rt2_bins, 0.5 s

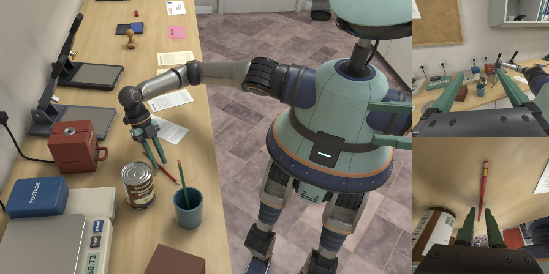R 293 -462 27, 16 46 -87, -94 35 1, 22. L 315 67 430, 24 -97 -7, -97 -24 5, 80. Camera 879 0 847, -64 -33 -69, -45 89 0

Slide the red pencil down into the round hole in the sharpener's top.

0 129 128 119 128 128 128 185 128 128 128 128 128 128 0
